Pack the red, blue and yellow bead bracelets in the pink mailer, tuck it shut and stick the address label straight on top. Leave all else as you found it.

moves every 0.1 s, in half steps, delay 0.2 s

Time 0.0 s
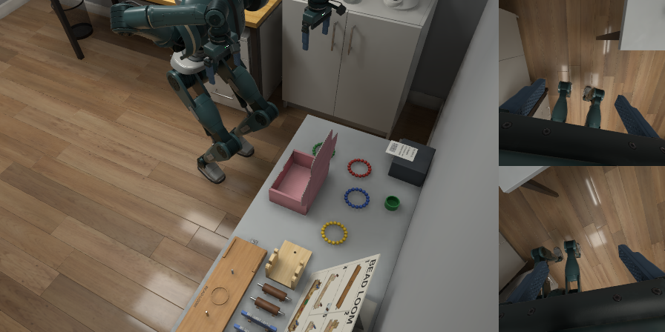C551 R463719525499600500434500425110e390672539 L543726576501600500433501425110e549684650

hold
Re500494506
Re501484516
Re502478523
R489510500500504500494 L508504511500492500494
R460534496500512500500 L525514540500476500500
R435556496500518500500 L540524562500460500500
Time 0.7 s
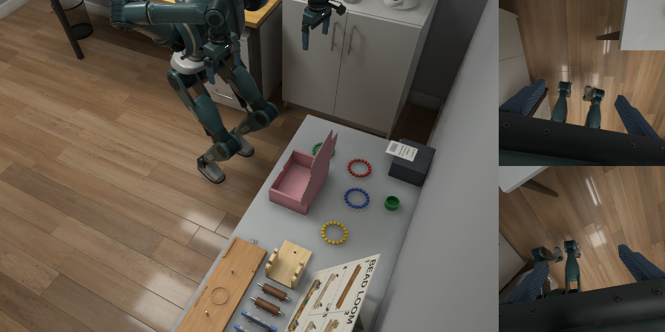C551 R463719525499600500434500425106e391669541 L543726576501600500434501425106e549684650

R427564496500520500500 L545526573500454500500
R425564494500520500500 L546526575500454500500
R425564494500522500500e426566498 L547528572500454500500e517508575
R427564496499522501500e429568504 L545528570501454501500e513508571
R429560496499520501500e435574507 L542524567501458501500e510512565
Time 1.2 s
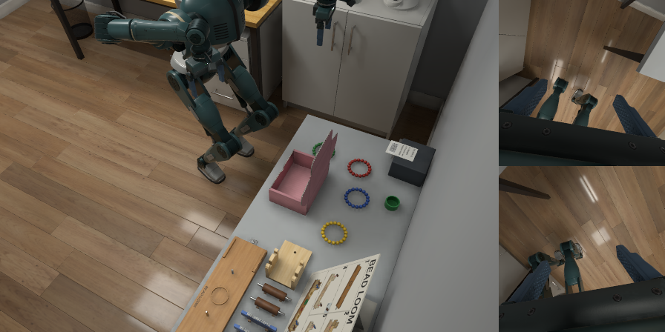C551 R445734524500600501422501437104e374680540 L554733593501600500466500406104e555686666

R434558494500518500500e442566517 L541524566500460500500
R434558494500518500500e450524543 L541524566500460500500
R432556496500520503500e453488561 L541524566500458500500
R429558496500520503500e460474568 L544526569500456500500
R427562496499520501500 L545526570501456501500
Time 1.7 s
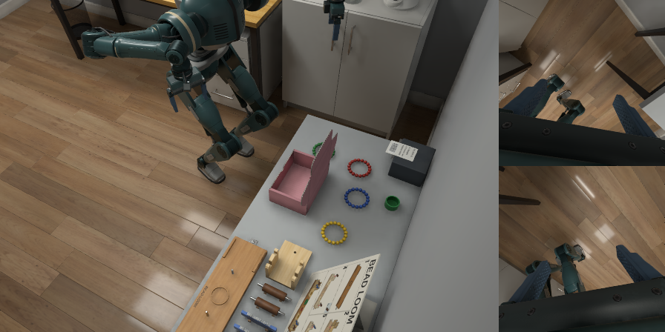C551 R430749523501600501413501450104e357696545 L565739609500600500501500400104e558690684

R425564494499520501500 L547526572501454501500
R427562496500520500500 L545526570500456500500
R451542497500514500500 L530520549501470499500
R480516500 L511508520
hold
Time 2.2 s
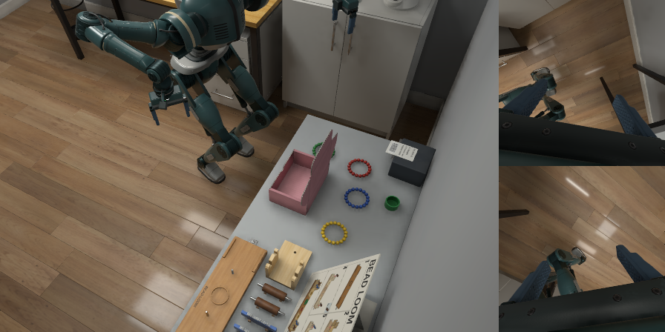C551 R409767522501600501405501469104e349691562 L578746629500600499544499410104e557698701

hold
hold
R500500500 B501499500
B503496500
L501500499 B505493500
B508490501
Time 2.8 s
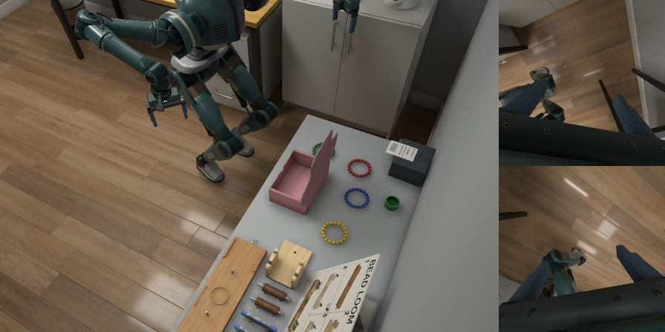C551 R408768522500600500405500469104e349690563 L578747630500600500546500411104e557698702

B511488501
B513485501
B515481501
B517478502
B519476502
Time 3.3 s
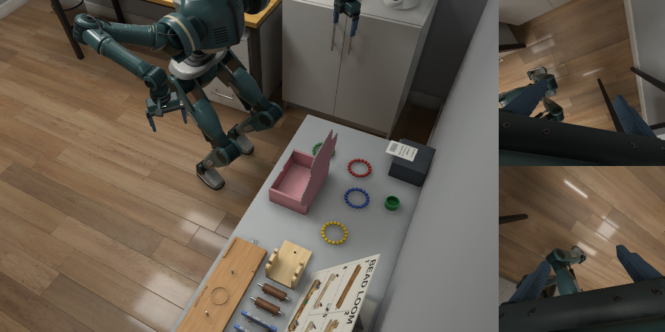C551 R408768515500600500405500469104e349690556 L579747623500600500546500411104e557698695

B521474502
B523472502
B525470502
B527468502
B528466502
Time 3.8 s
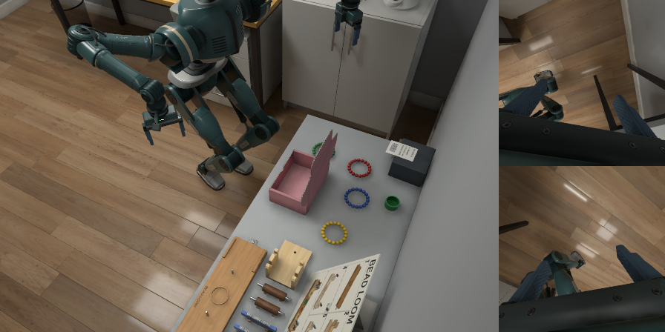C551 R408768500500600500405500469104e348690538 L578747609500600500547500412104e556698679

B529464502
B530463502
B531462502
B532462503
B533461503
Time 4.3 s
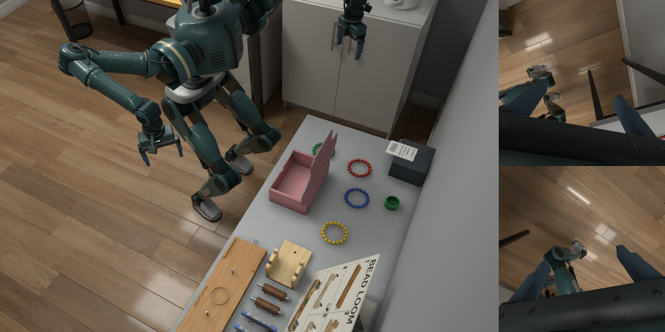C551 R408768476500600500405500468104e349690513 L577747587500600500548500412104e555698656

B533460503
B533460502
B532460502
B532460503
B532461503
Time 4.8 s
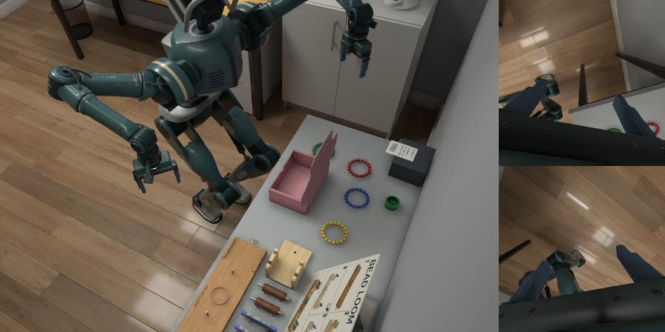C551 R409768445500600500406500467104e349690485 L577747558500600500548500413104e554698629

B532462503
B531463502
B530464502
B528465502
B527467502
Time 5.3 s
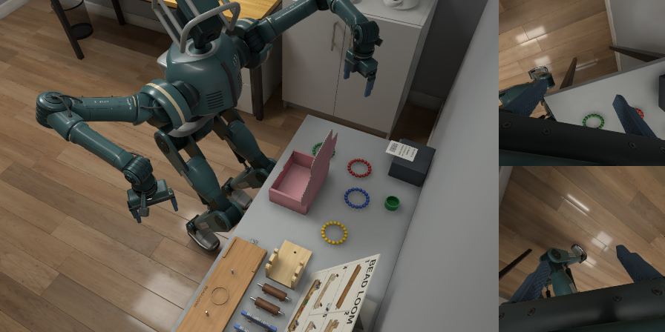C551 R410768418500600500406500466104e350690457 L577747532500600500549500413104e553698603

B525469502
B524471502
B522473502
B520475502
B518478502
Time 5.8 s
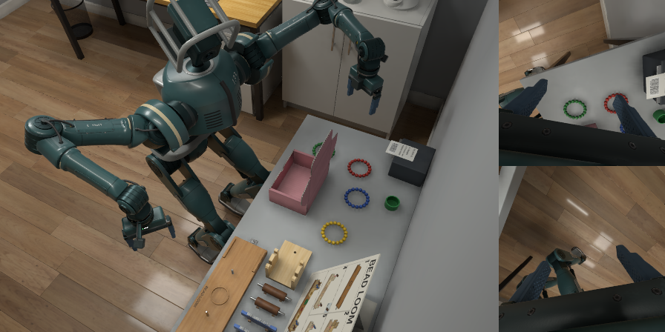C551 R411768395500600500406500465104e350690434 L577747511500600500550500413104e553698582

B516480501
B514483501
B512486501
B509489501
B506492500
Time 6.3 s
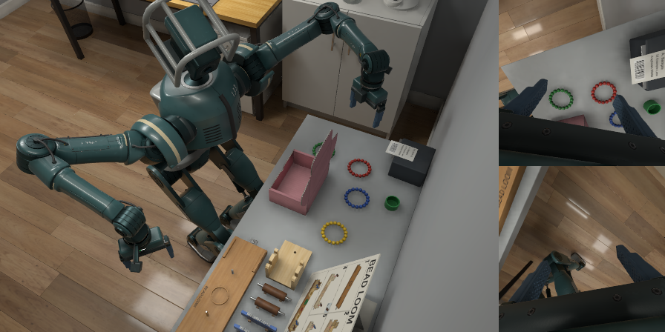C551 R412768380500600500406500465104e351690418 L577747496500600500550500414104e552698567

B504495500
hold
hold
hold
hold
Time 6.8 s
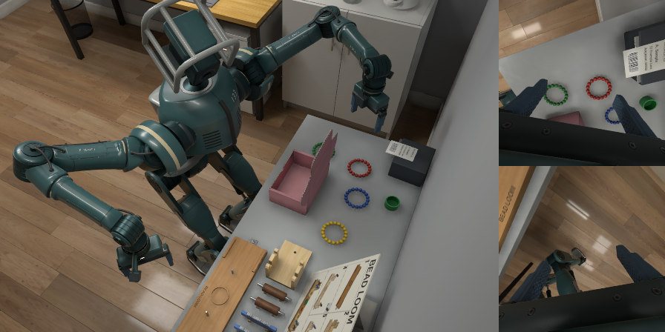C551 R412768375500600500406500465104e351690413 L577747492500600500551500414104e552698563

hold
L496536476
L494570453500498500500
L491586442
L491584442
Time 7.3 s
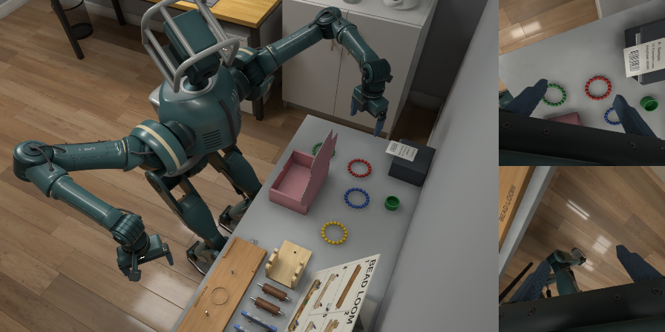C551 R412768376500600500406500465104e351690413 L577752489500600500551500414104e553699561

L490584443e518512444
L493578446500498500500
L495548466
hold
L500500500
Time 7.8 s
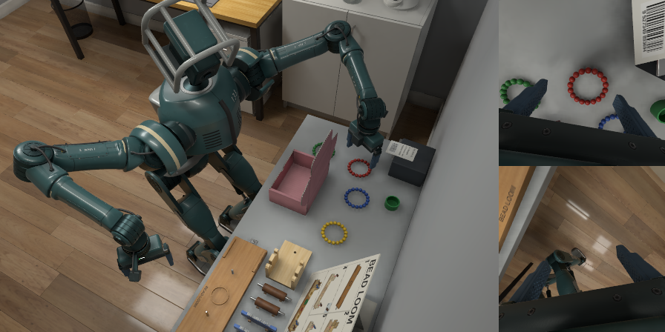C551 R412768375500600500406500465104e351690413 L574774474500600501552501415104e558703547

hold
L500504497
L502522490
L502540482
L500546486
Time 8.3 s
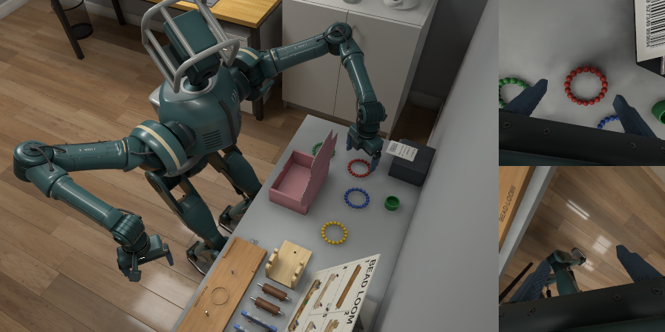C551 R412768375500600500406500465104e351690413 L574775473500600500552500415104e559704545

L500538494
L500522500
hold
L500500500
hold
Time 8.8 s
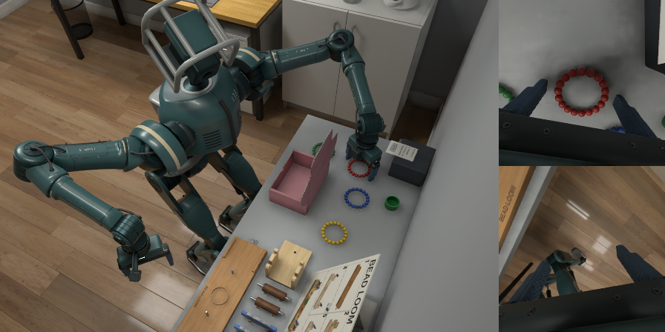C551 R412768375500600500406500465104e351690413 L575784471500600501552501415104e560707541

L500500500499500499473
hold
hold
hold
hold
hold
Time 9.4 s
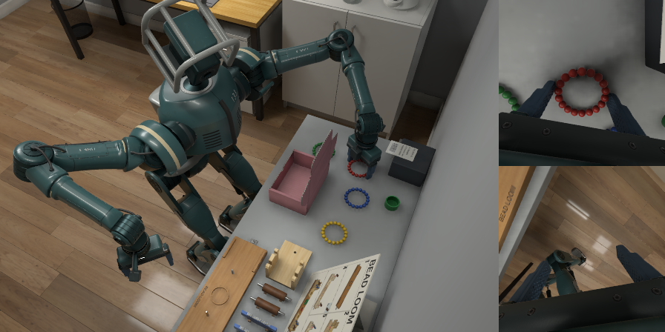C551 R412768375500600500406500465104e351690413 L574784471500600500552500415080e560707542

L500492500
L500460500
L500426503
L501412521500502500500e488468528
L498418541500504503500e483470546
L484440568500508503500
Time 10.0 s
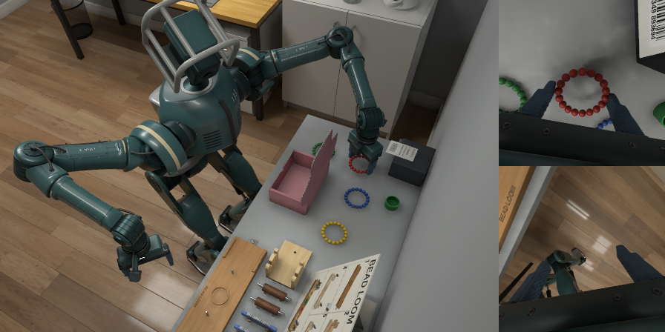C551 R412768375500600500406500465104e351690413 L575776471501600500552500415080e559705543

L468462586500512500500
L447474587501518499500
L428478575500524500500
L410480556500528500500e472512566
L400480537501532501500
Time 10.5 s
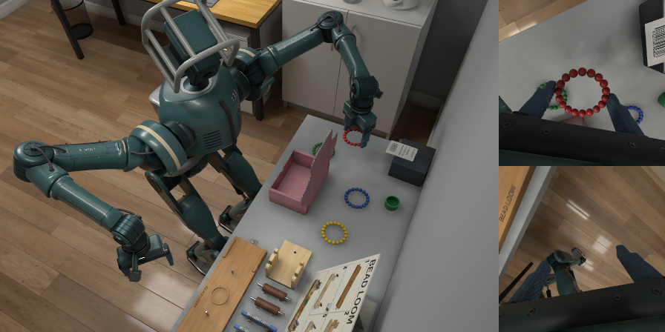C551 R412768375500600500406500465104e351690413 L568761489500600499544499410080e554702563

L394482510501534501500
L394486485501536501500
L401492457501536501500
L411496436501536501500e519442413
L425502416500534500500e519440390
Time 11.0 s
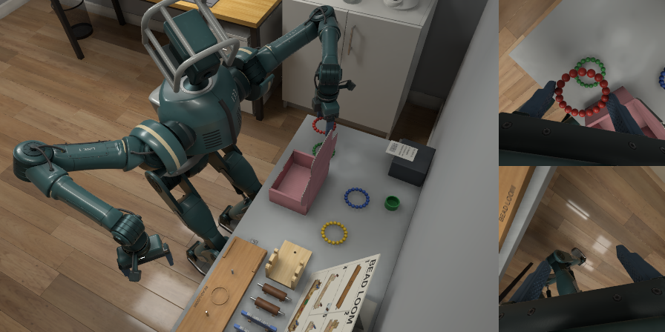C551 R412768375500600500406500465104e351690413 L542756496500600499516499401080e550703571

L441506404500532500500e517452376
L457512394500530503500e513470372
L471514389499530501500e507484374
L481518388499532501500e501496380
L488518395499534501500e497506392
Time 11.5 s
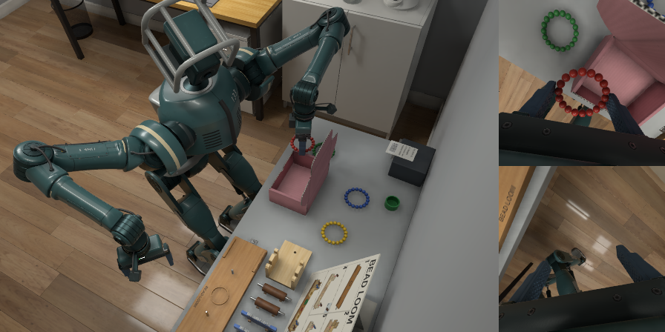C551 R412768375500600500406500465104e351690413 L525756478501600500488501401080e554690543

L493514432499522501500
L496506473
hold
L500500497497500500500
hold
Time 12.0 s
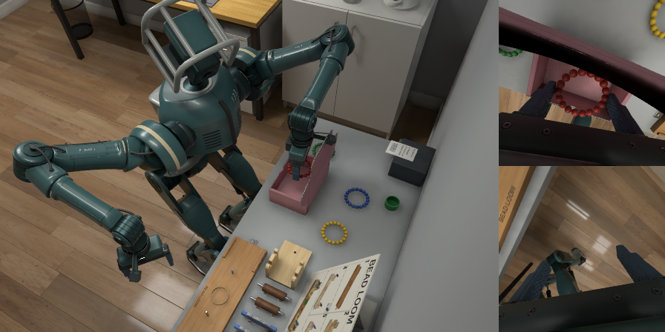C551 R412768375500600500406500465104e351690413 L522760455500600501465501406080e553690521

L500506497
L502538496500502500500
L503574494
L503590497
L500584500e508534479
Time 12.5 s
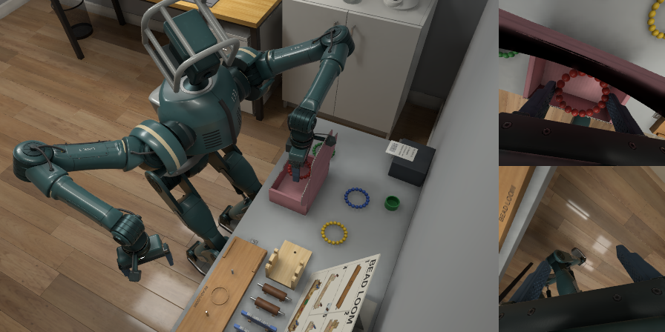C551 R412768375500600500406500465104e351690413 L522763454500600499464499407080e554692521

L499564501e503524483
L500542500
L500520500
L500506500
hold
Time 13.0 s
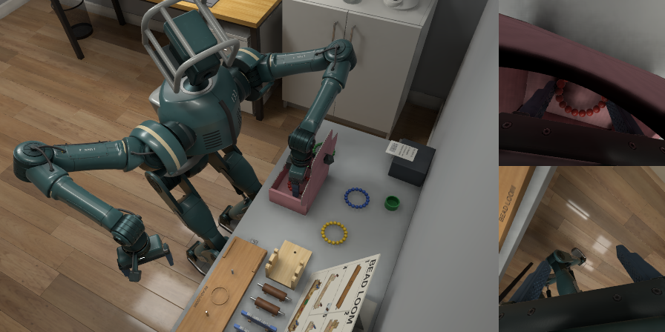C551 R412768375500600500406500465104e351690413 L522782454500600500464500407080e556700516

hold
L500500500500500500524
hold
hold
hold
hold
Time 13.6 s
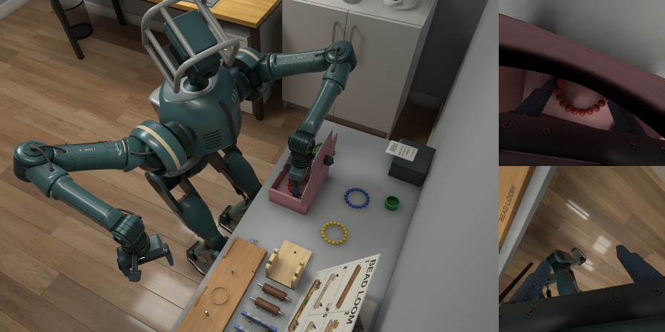C551 R412768375500600500406500465104e351690413 L522783454500600499464499407090e556700516

hold
R524502508 L500480500
R567502518500502500500 L500446500
R597502526 L501420499
R607502528 L500412500
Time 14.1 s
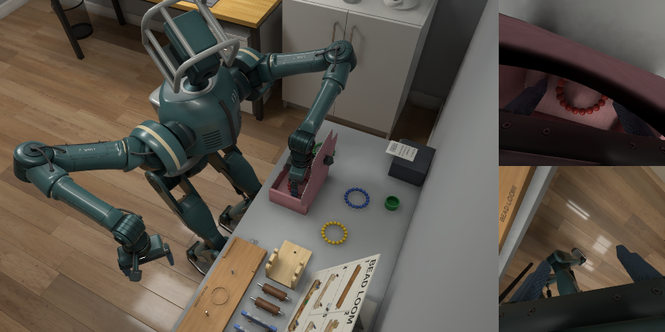C551 R413768375500600500406500465104e352691412 L522782454500600500464500407104e556700516

R596498522 L498426507e490464521
R573496516501502499500e546602418 L500454520
R558496511 L501474527
R552496511501502499500e564652439 L501480530
R558494508e590658447 L508482540
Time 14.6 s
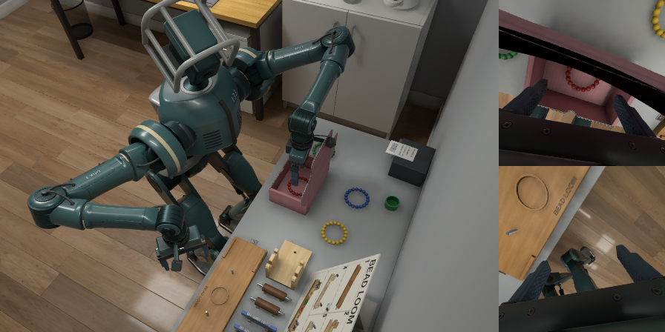C551 R437768381500600500406500466104e364709387 L522763455500600499464499407104e554691522

R576490510500502500500e620624452 L523484561
R593484513e630562456 L536484579
R603480515e621508462 L549480583
R606478512500500500500e615482470 L556478582
R606474509e611474480 L563474578
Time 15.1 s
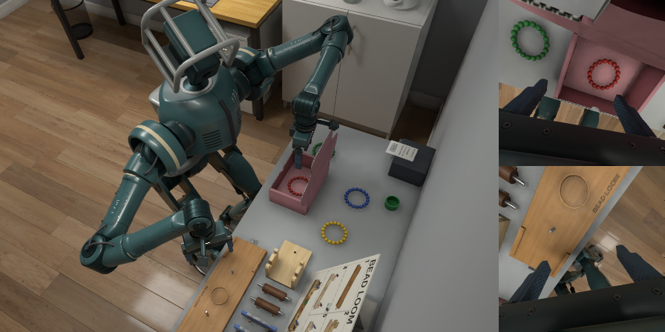C551 R457765384500600500405500467104e389741373 L526757469500600499464499407104e555691539

R607472511501502499500e605460488 L568472576
R607472511e598448495 L572472572
R606472509e590438502 L575472570
R607472511e586436509 L579474565
R607472514 L575478558
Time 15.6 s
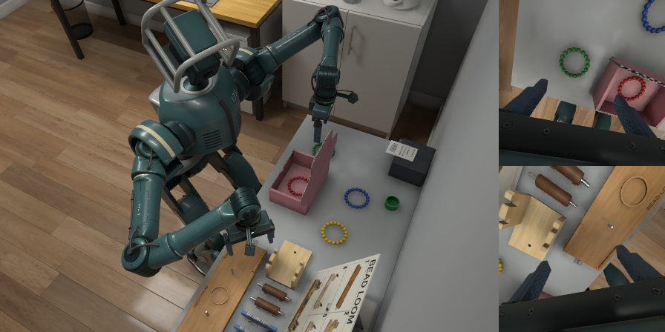C551 R483759387499600500405499468104e419732368 L541751488500600499464499407104e551699565

R609476515503502497500e584432527 L547488535
R607482517e577426534
R606484521500502497500e584446544
R605494532
R602510540500502497500
